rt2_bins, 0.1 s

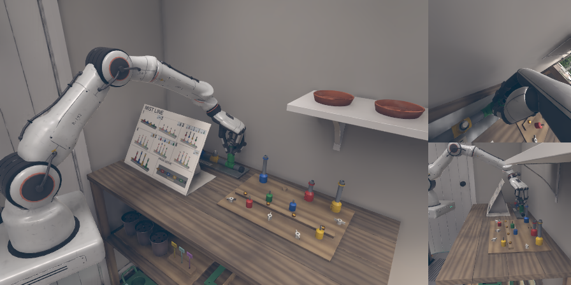R 802 121 110, 0 2 -100, 79 -61 -1, 5, tips 21 52 177, 33 78 178, 9 79 178, -14 61 79, -31 59 72. Base. Camera 110 -726 639, 52 74 -41, 82 -57 2

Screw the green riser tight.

0 128 128 128 128 128 115 255 128 128 128 128 128 128 128 128 128 128 128 128 128 128 128 128 128 128
